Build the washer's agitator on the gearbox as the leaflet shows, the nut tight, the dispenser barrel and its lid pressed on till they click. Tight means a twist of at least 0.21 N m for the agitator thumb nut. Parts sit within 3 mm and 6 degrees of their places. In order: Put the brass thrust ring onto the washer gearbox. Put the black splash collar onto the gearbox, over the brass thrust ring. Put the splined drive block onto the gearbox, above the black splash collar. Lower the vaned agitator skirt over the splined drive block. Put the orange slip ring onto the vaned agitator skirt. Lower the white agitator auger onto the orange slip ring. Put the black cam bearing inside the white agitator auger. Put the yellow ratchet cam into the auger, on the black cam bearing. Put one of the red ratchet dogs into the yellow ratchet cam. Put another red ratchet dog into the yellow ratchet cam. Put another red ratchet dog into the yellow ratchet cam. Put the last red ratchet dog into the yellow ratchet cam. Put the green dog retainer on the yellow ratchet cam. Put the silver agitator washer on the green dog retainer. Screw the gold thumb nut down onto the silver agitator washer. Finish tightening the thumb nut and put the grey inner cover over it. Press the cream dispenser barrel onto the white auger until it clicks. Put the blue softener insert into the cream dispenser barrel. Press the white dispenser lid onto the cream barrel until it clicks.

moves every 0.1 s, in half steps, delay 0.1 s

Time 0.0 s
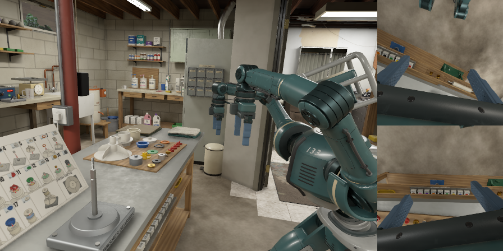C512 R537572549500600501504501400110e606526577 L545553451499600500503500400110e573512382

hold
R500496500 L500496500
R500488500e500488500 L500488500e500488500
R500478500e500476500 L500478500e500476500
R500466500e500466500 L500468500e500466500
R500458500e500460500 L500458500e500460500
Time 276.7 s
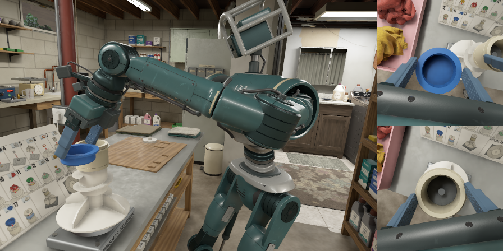C512 R430553419466593489470500595088e460511498 L438541377451587511522500598085e535518358

R496540498
R496546498
R498546499
R498544499503502495500
hold
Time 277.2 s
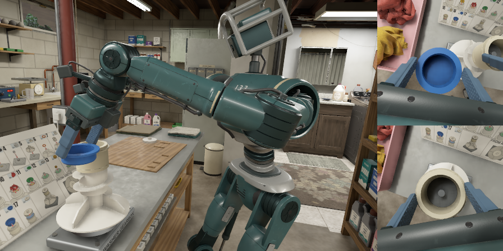C512 R430554419465593489470500595088e460512498 L438541377451587511522500598085e535518358

hold
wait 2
R497524501
R500512500
R500504500
R502498501
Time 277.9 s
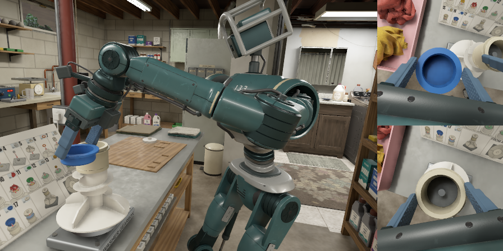C512 R430554419466594489470500595088e460512498 L438542376451587511522500598085e535518358

R501494503
R502490501
hold
hold
hold
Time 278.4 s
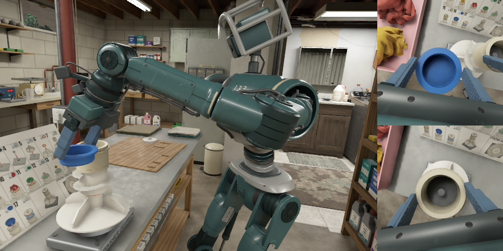C512 R430554419467594490471500596088e460512497 L438541376452587511522500598085e535518358

R500498500
R500504500500500500515
hold
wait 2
R500500500
R500482500
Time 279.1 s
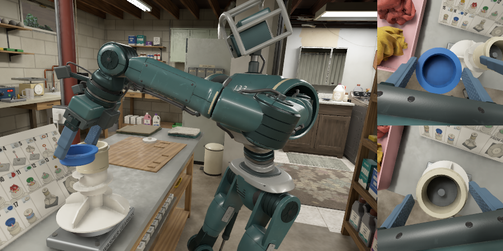C512 R430554419467594490471500596103e460512497 L438541376452587511522500598085e535518358

R499464506500502500460
R493464537500510500460
R486474571500520500460 L500500504
R478488600500530500460 L504500529
R475496617500536500464 L511500556
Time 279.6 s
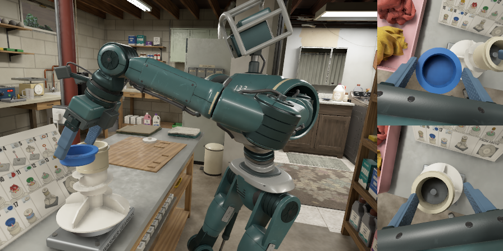C512 R428547429466594493481500598076e457508508 L438541377451587511522500598085e535518358

R474500623500538500500 L518500587
R475500626500538500500 L523500609
R475502626501536498500 L523500618
R474502623501536498500 L522500615
R475500621501538498500 L518500591
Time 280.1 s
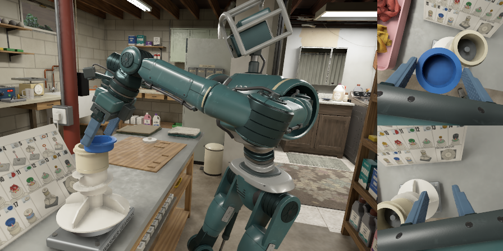C512 R420547467466594506519501598044e454509535 L444541407451587511522500598085e530517361

R477500622500538500500 L514500562
R477500622500536500500 L507500532
R477500622503536499500 L502500510
R477500622503538499500
R477500622500538500500
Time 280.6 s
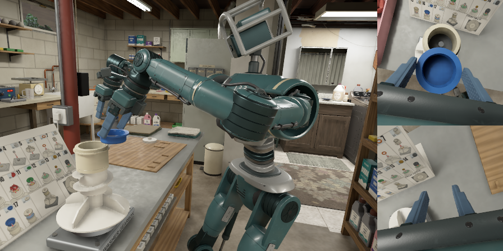C512 R413547500471594518553500585044e458512557 L445541416451587511522500598085e527516363

R476500617500536500500
R478500609500534500500
R482500587500526500500
R488500561502518501500
R493500532502510501500
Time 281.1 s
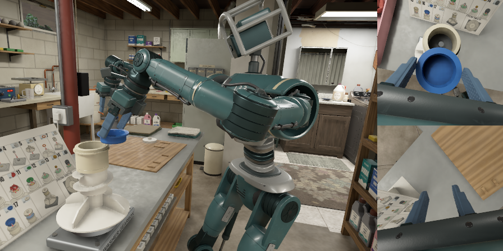C512 R408547525476594524573501568044e464514570 L445541416451587511522500598085e527516363

hold
R500500500
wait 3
L499500502
hold
hold
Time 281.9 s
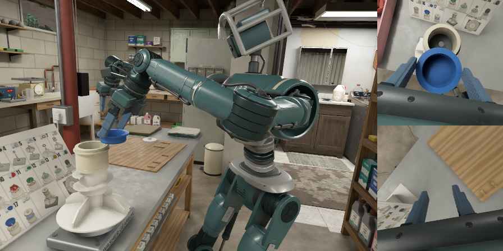C512 R407547528477594526575500566044e465514571 L445541416451587511522500598085e527516363

hold
L479500506498500495500
L458502509495500487500
L446506511494500484500
L444506511494500484500
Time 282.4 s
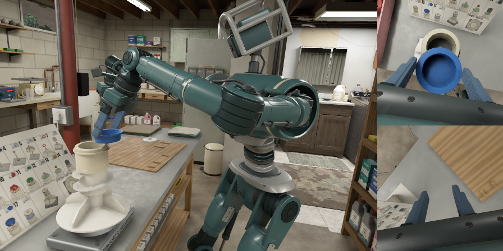C512 R407547528477594526575500566044e465514571 L438542418459591509522500598085e519514371

L448504511496500485500
L455504510497500488500
L471508506497500492500
L488512501
L498514499
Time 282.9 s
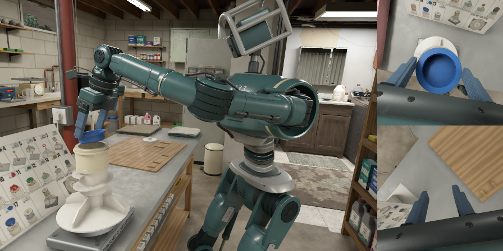C512 R407547528477594526575500566044e465514571 L428544420468595507522500597084e510512382

L498512499
L497506501
L495502502
L497502501500500504500
L500504500502500510500
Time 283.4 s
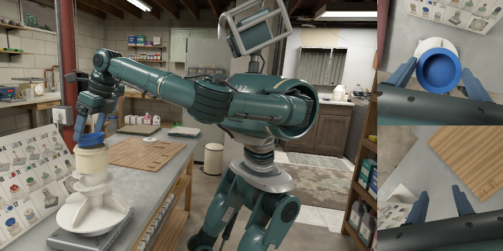C512 R407547528477594526575500566044e465514571 L427546420467594507522501597084e510513382

L501508498504500515500
L503510499505500518500
L505510498507500519500
L505514498505500518500
L504520500
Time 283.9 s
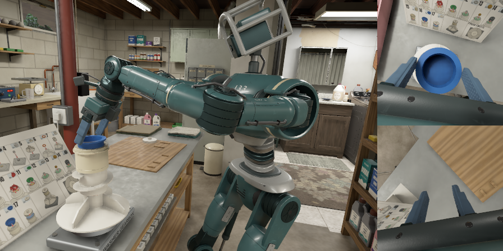C512 R407547528477594526575500566044e465514571 L428549419452587510522500598085e516518374

L502522501501500503500
R500500500 L500514500
hold
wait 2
L500502500
L500500500498500499514
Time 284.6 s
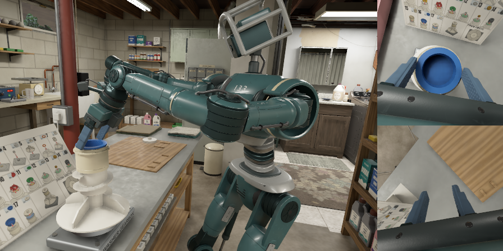C512 R408547528477594526575500566044e465514571 L428551420451586511522500598085e517520373

hold
hold
hold
L500496500
L500482500
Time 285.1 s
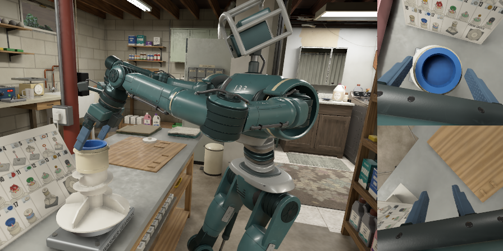C512 R408546528477594526575500566044e465514571 L428551420451587511522500598099e517519373

L501462498
L506442492
L517432479
L540446450
L559468424
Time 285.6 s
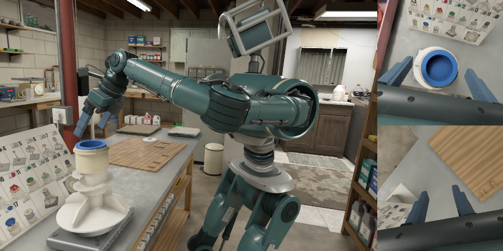C512 R407547528477594525575500566044e465514571 L431538416451586511522501598099e520513370

L567480412
L567482412
L563482415
L558484421
L545488439e556496472
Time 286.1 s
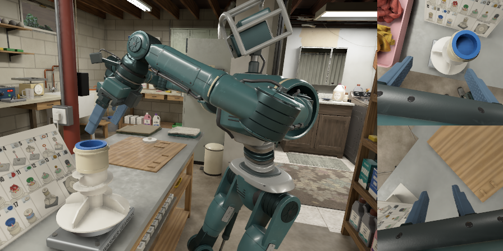C512 R408547528477594525575500566044e465514571 L449532393451586510522501598099e540515355

L533492460
L517494479
hold
hold
hold
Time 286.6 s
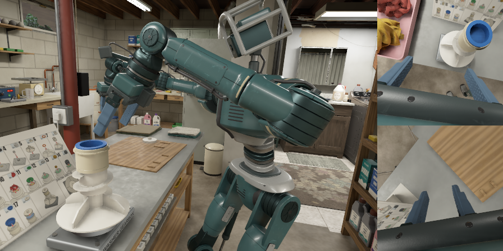C512 R407547528477594526575500566044e465514571 L455531385451586511522501598099e546514353

R506508525500502500500
R512520553
R518530582500504500500
R523536600500506500500
R525540610500506500500
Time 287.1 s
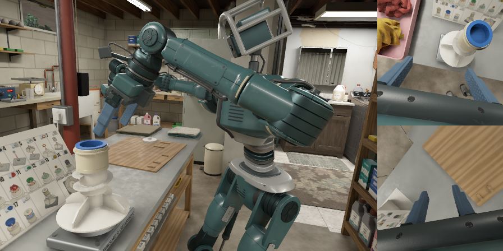C512 R410551541477594526576500564044e473517583 L455531385451587510522501598099e546514353

R526542612500506500500
R526542612501506498500
R527542613501506498500
R527542613500506500500
R526542612500506500500
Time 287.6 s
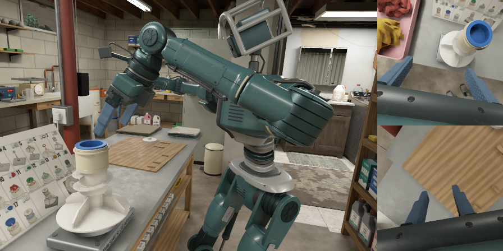C512 R418564575479594528580500560044e493521598 L455531385451587510522501598099e546514353

R525542614500508500500
R526542612500506500500e558506526
R527542613500506500500e555510520 Le497504501
R527542615500506500500e548506515 L500500500
R526540612500506500500e539500510
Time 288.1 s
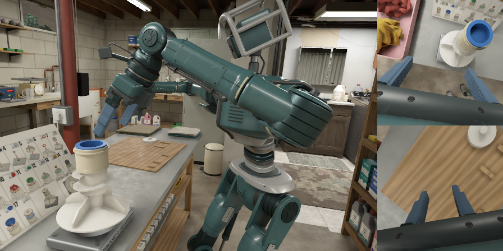C512 R424575603481594528584500555044e509522604 L455531385451587510522501598099e545514353

R527542613502506501500e530502508 Le501500498
R527542613502506501500
R526540612500506500500
R527542613500508500500
R525542610502508501500
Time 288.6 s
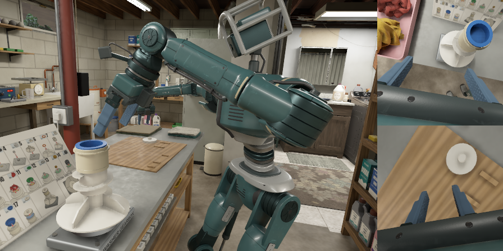C512 R432588638483594529587500549044e513522606 L455531385451587510522501598099e545514353

R521552599
R518562582500504500500
R510560549e461510488
R502550519e472510489
R499530502502500501500
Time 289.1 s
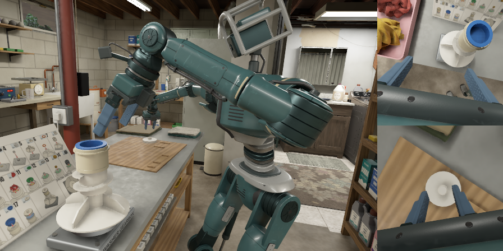C512 R436602656484594530589500546044e505524603 L455531385451587510522501598099e545515353

hold
hold
R500500500
hold
R500504500
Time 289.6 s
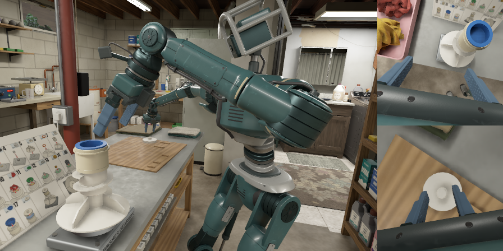C512 R436604656484594530589500546044e504524603 L455531385451587510522501598099e545515353

R500518496
R501534494
R500544496
R499544497
R500536500
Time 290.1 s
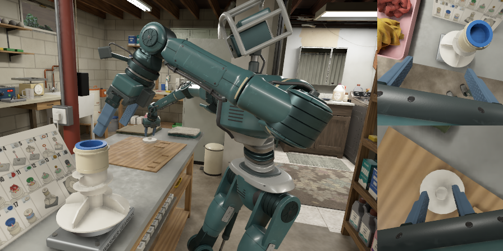C512 R436613655484594530589500546044e499525601 L455531385451587510522501598099e545515353

R502526501
R502514501
hold
hold
R500500500501500498460
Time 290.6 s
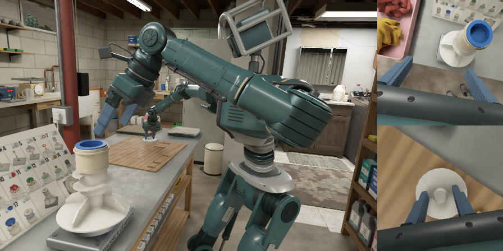C512 R437617655484594530589500546044e496526599 L455531385451587510522501598099e545515353

R500500500501500498460
R501500498500500500462
hold
R500502500
hold
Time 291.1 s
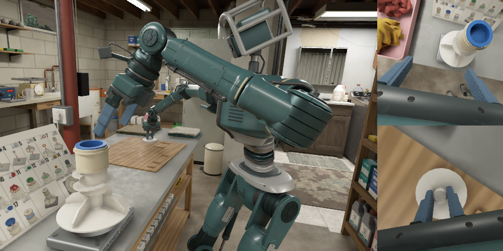C512 R437616655485594531589500546024e496526600 L455531385451586510522501598099e545515353

R500498500 L501500498
R500480500 L507494481
R500456500 L515488465
R499424497e544482519 L518486458e512500497
R498400499 L516490461e524496492
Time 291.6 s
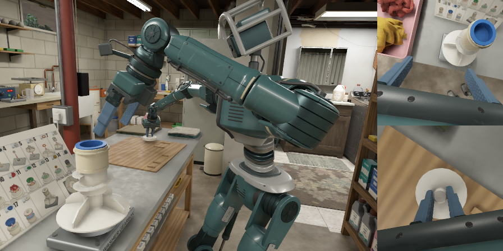C512 R436607655484594530589500546024e503523602 L458529379451587510522501598099e548515352

R502384501 L510496476e521488494
R500376500 Le510494498
R500374500498500499500
R498376495 L499500502
R498378481
